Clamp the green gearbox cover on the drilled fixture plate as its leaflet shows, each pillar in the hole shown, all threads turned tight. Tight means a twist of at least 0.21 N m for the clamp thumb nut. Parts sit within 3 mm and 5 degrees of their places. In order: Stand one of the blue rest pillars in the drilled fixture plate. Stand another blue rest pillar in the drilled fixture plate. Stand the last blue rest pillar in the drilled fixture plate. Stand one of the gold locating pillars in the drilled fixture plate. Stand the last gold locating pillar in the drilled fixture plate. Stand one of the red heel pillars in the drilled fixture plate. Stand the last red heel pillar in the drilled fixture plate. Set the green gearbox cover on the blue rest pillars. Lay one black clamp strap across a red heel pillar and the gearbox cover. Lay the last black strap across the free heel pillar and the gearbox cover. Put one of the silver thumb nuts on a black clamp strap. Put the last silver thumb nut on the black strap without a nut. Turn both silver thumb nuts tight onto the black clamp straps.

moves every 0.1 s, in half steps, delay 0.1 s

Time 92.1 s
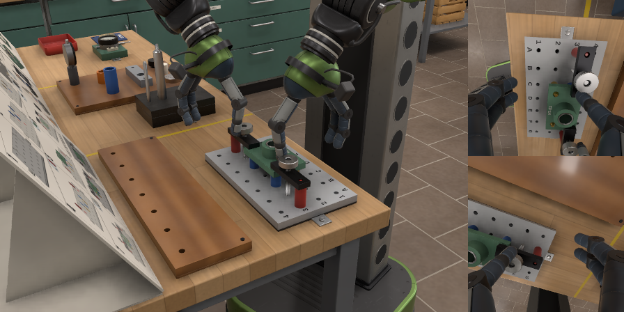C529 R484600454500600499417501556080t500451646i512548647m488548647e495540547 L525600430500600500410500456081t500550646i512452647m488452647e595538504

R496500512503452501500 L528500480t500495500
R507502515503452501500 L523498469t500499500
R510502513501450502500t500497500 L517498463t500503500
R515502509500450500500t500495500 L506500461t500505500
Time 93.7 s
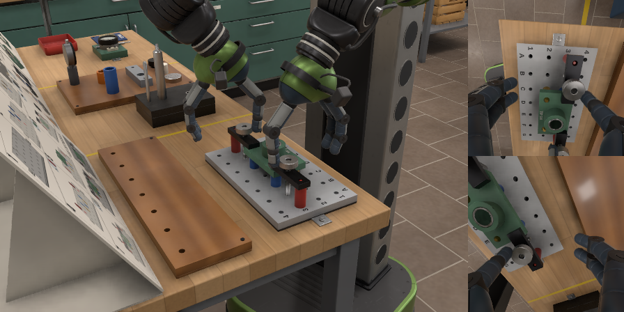C529 R489600447500600500401500489087t500444645i512548647m488548647e491535529 L522600426501600500411500455089t500558645i512452647m488452647e592539500

R473500486t500509501 L519500526t500491501
R469500500t500509501 L524500516t500490501
R472500512t500509500 L529500505t500489501
R478500525t500509500 L531498493t500490501
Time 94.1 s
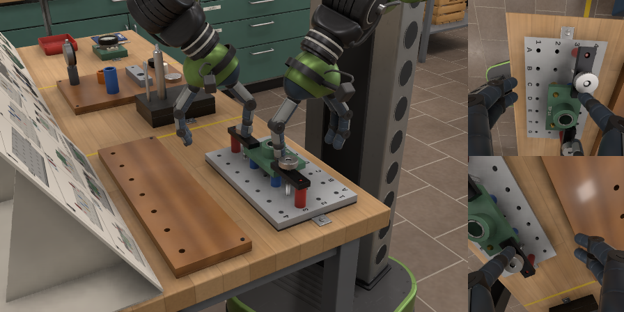C529 R485600443501600499401501490082t500449646i512548647m488548647e490533525 L524600430500600500410500456084t500553645i512452647m488452647e595538504

R484500536 L530498479t500492500
R493502542t500502500 L525498468
R501502544t500497500 L516500462t500501500
R511502540t500495500 L506500461t500504500
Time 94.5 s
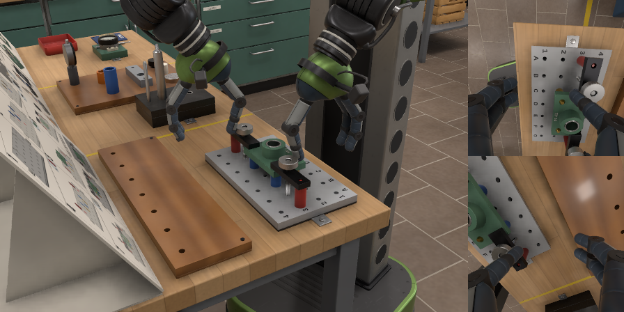C529 R482600448500600499401500490072t500459645i512548647m488548647e489535528 L529600427500600500410500456072t500541646i512452647m488452647e594538506

R518502536t500492500 L497500462t500507500
R524502527t500490500 L488500465t500509500
R528502518t500488500 L480500472t500512500
R529500505t500487500 L473498484t500514500
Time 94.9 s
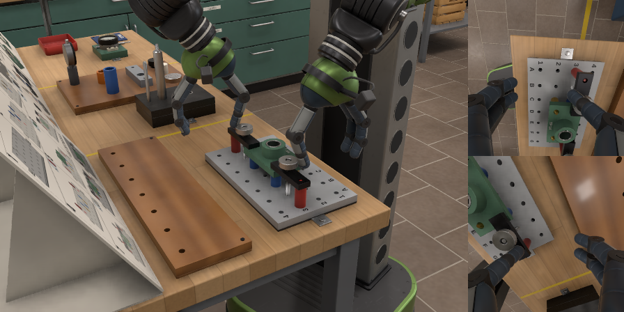C529 R484600454500600500401500489072t500459645i512548647m488548647e491537534 L529600421501600500410500456070t500539645i512452647m488452647e591539503

R529500494t500487500 L468498498t500516499
R524500482t500490499 L470498512t500514499
R517500475 L471500525t500510499
R510498470t500499500 L481500533t500504499
